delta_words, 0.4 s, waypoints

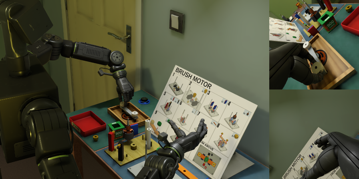R 167 634 1020, -2 -16 99, 100 -1 2, 81, tips 13 -10 103, 18 89 104, 3 90 105, -11 90 102, -24 88 86. L -50 829 1500, 0 100 0, -50 0 87, 14, tips 12 -20 105, 13 -58 106, 5 -36 62, -8 -34 55, -18 -33 50. Base. Camera 884, 0 45 89, 100 0 0

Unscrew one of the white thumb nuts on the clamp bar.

R right 0 tipaway 0 L left 1 down 2 ccw 37 close 14t502484495i502517495m500499498r500500498l501500498 B500500500
